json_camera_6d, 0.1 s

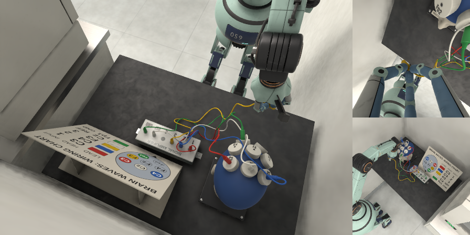R 267 -43 665, 28 33 90, -91 -22 36, 6, tips 0 -18 147, 7 1 144, -8 0 144. Base. Camera 839, -1 -42 -91
{"arm": {"position": [0.267, -0.043, 0.665], "rotation": [-0.321, 0.916, -0.241, -0.906, -0.223, 0.360], "gripper": 0.006, "thumb": [0.000, -0.018, 0.147], "index": [0.007, 0.001, 0.144], "middle": [-0.008, 0.000, 0.144]}, "base": [0.000, 0.000, 0.000]}

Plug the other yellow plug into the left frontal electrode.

{"arm": {"position": [0.226, -0.038, 0.621], "rotation": [-0.484, 0.807, -0.338, -0.874, -0.424, 0.239], "gripper": 0.003, "thumb": [0.000, -0.018, 0.147], "index": [-0.006, -0.001, 0.137], "middle": [0.005, -0.001, 0.137]}, "base": [0.000, 0.000, 0.000]}
